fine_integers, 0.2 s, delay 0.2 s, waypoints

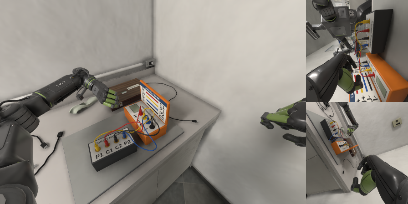R 386 -197 1191, 47 12 -87, 25 93 27, 14, tips 17 27 106, 17 68 108, 6 44 74, -10 40 66, -21 39 60. L 482 330 1068, 43 -71 -55, 80 58 -13, 12, tips 18 -28 106, 17 -66 108, 6 -43 74, -10 -40 66, -21 -39 59. Base. Camera 104 29 1440, 74 26 -63, 33 -94 0
38552,-19705,119106,4360,26229,2841,1379,1728,2679,10633,1717,6763,10753,629,4352,7395,-960,4009,6627,-2106,3887,5964,48241,33012,106778,9442,20273,-6698,1174,1750,-2791,10610,1732,-6615,10785,600,-4315,7386,-969,-3996,6596,-2147,-3877,5933,0,0,0

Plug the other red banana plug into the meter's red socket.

38568,-19745,119094,4361,26224,2840,1480,1705,2647,10671,1683,6739,10749,629,4380,7333,-965,4008,6546,-2083,3881,5967,45039,37787,111795,7269,21821,-4979,1230,1726,-2747,10644,1764,-6597,10742,572,-4348,7382,-972,-3986,6594,-2101,-3890,5841,-2,2,1
